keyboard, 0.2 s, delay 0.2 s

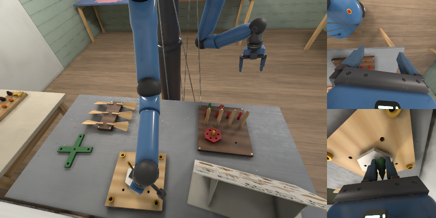R -160 680 186, -31 94 14, -41 0 -91, 27. L 459 548 744, 15 98 -13, 94 -18 -30, 94. Base. Camera 721, -6 76 65, 100 8 0

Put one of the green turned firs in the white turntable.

R> z15
